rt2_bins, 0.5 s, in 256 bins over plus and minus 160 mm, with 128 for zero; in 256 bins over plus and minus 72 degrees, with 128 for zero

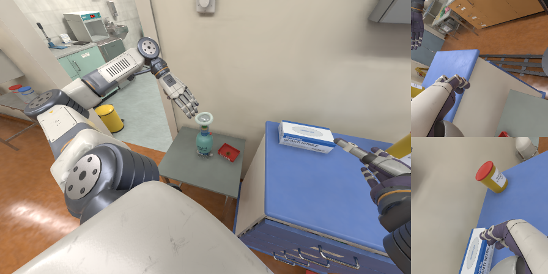R 499 -47 1275, 64 75 -19, 68 -66 -33, 96, tips 15 -12 123, 21 106 124, 4 106 125, -13 107 122, -28 104 102. L 359 481 1181, 24 -1 -97, 6 100 0, 96, tips 15 37 106, 21 -130 107, 4 -131 108, -12 -131 104, -30 -123 86. Base. Head 46 48. Camera 104 57 1528, 46 49 -74, 72 -69 0

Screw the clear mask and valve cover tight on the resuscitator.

1 128 128 128 128 128 128 0 128 128 128 128 128 128 128 128 128 128 128 128 128 128 128 128 128 128 128 128 128 0 128 128 128 128 128 128 128 128 128 128 128 128 128 128 128 128 128 128 128 128
